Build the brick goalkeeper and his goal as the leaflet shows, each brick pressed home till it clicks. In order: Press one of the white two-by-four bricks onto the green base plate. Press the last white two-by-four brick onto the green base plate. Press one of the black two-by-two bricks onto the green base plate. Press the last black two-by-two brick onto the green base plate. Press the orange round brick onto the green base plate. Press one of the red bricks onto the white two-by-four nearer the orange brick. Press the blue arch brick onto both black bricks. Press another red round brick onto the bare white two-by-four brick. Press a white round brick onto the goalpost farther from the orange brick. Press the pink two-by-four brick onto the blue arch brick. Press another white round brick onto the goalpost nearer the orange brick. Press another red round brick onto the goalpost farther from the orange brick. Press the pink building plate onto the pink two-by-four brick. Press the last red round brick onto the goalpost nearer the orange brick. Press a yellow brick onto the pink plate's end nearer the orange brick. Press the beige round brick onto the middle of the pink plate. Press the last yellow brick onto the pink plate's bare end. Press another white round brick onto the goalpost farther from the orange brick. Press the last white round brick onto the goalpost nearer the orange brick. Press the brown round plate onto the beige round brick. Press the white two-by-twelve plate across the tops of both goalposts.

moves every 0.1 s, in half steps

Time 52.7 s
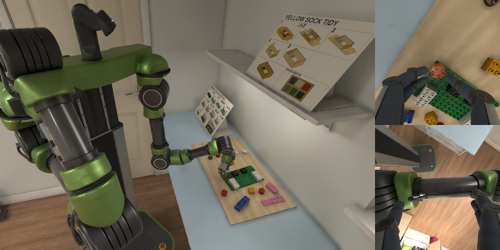C533 R426576340500600500577500436126t500425646i512574647m488574647e465599305 L562714460498600497562504578041t500529645i512471647m488471647e470685453

L482478397503502499500
L477492370503504497500t500503500
L476506365503504497500
L478516383503502497500
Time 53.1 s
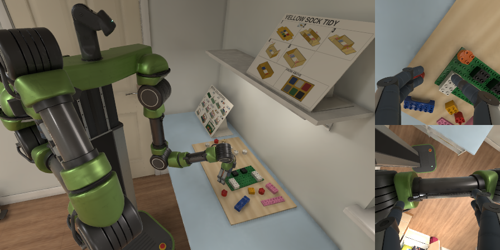C533 R426576340500600500577500436126t500425646i512574647m488574647e465599305 L559711443499600499563502577053t500535645i512465647m488465647e470685453

L485524419
L489528450
L493520477
L497510490500502500500
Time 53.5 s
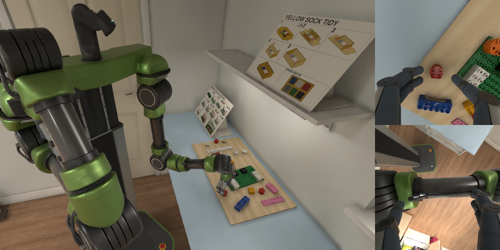C533 R426576340500600500577500436126t500425646i512574647m488574647e465599305 L557716429500600500564500577054t500536645i512465647m488465647e471685452

L498502499
hold
hold
L499514502t500495500i500505500m500505500
